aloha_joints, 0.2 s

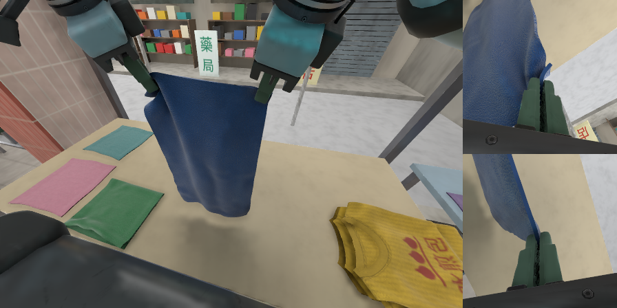R joints 130 11 -64 101 89 -102 6, 406 37 1307, 47 23 -85, 88 -12 45, 3. L joints 152 55 -88 117 -74 98 -167, 403 249 1305, 47 -2 -88, 69 64 35, 3. Torso joints 474. Base. Head 15 42. Camera 148 22 1401, 72 19 -67, 26 -97 0
[2.647, 0.967, -1.540, 2.050, -1.293, 1.717, -2.914, 0.03, 2.263, 0.189, -1.118, 1.768, 1.548, -1.782, 0.107, 0.02, 0.474, 0.000, 0.000, 0.000, 0.262, 0.732]

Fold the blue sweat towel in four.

[2.647, 0.969, -1.539, 2.051, -1.293, 1.716, -2.916, 0.05, 2.265, 0.187, -1.119, 1.769, 1.546, -1.782, 0.108, 0.00, 0.474, -0.013, 0.036, -0.001, 0.263, 0.730]
